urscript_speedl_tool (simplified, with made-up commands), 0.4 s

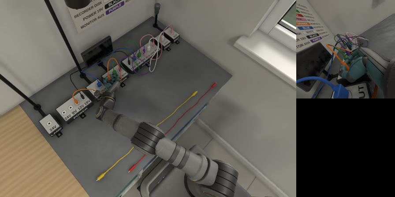R -161 801 518, -51 15 85, 86 2 51, 1, tips 16 29 90, 15 47 92, 6 38 53. Base. Camera 1655, 4 90 44, 100 -5 0

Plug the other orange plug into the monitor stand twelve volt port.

speedl(in_tool([0.020, 0.002, -0.006, 0.00, 0.00, 0.00]), a=5)
rq_move(255)
set_thumb([-0.008, -0.055, 0.033])
set_index([-0.014, 0.050, 0.043])
set_middle([0.000, 0.000, 0.000])
set_base([0.000, 0.000, 0.000])
